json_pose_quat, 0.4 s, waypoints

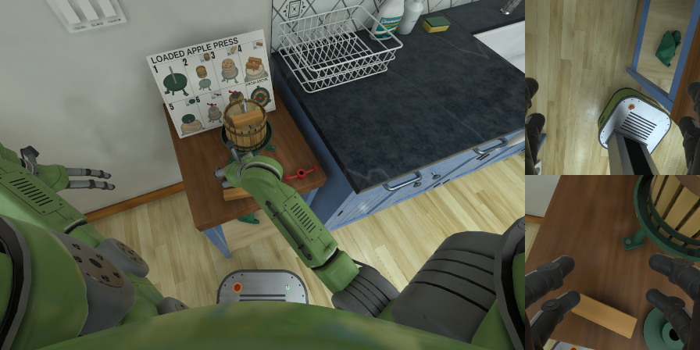R 455 93 931, 53 36 -77, 57 -82 1, 65, tips 18 -41 147, 18 40 147, -18 40 147, -18 -40 146. L 340 485 991, 15 -4 -99, 48 -87 10, 126, tips 18 74 147, 18 -74 147, -18 -74 147, -18 74 147. Base. Head 0 62. Camera 96 1 1563, 47 0 -88, 0 -100 0
{"right": {"position": [0.455, 0.093, 0.931], "rotation": [0.099, -0.897, -0.282, -0.326], "gripper": 0.065, "thumb": [0.018, -0.041, 0.147], "index": [0.018, 0.040, 0.147], "middle": [-0.018, 0.040, 0.147], "ring": [-0.018, -0.040, 0.146]}, "left": {"position": [0.340, 0.485, 0.991], "rotation": [0.036, 0.964, 0.253, 0.066], "gripper": 0.126, "thumb": [0.018, 0.074, 0.147], "index": [0.018, -0.074, 0.147], "middle": [-0.018, -0.074, 0.147], "ring": [-0.018, 0.074, 0.147]}, "base": [0.000, 0.000, 0.000], "head": [0.000, 1.083]}

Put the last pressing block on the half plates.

{"right": {"position": [0.419, 0.086, 0.891], "rotation": [0.049, -0.915, -0.127, -0.379], "gripper": 0.109, "thumb": [0.018, -0.062, 0.147], "index": [0.018, 0.062, 0.147], "middle": [-0.018, 0.062, 0.147], "ring": [-0.018, -0.062, 0.147]}}
